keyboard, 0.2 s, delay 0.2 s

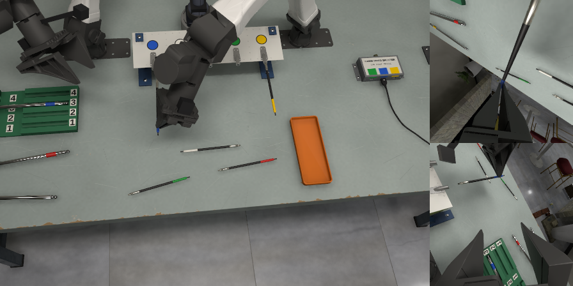R -253 747 511, 43 75 -50, -19 -47 -86, 75. L -84 815 422, -37 76 -53, 88 47 6, 4. Camera 940, 5 91 42, 100 -5 0

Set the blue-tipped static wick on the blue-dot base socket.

L> x4
